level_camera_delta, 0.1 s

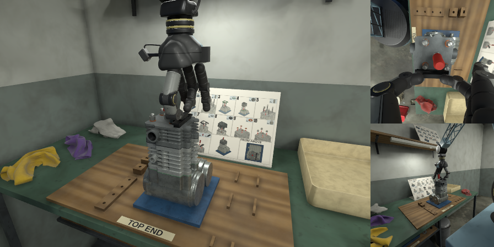R -7 153 481, 2 100 0, 38 -1 92, 35, tips 0 -31 158, 30 105 172, 0 27 160, -30 95 176. Base. Camera 442, 0 35 94, 100 1 0

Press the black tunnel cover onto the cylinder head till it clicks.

R500502500500500500485t500509496i500503498m500484493r500500500 B500500500
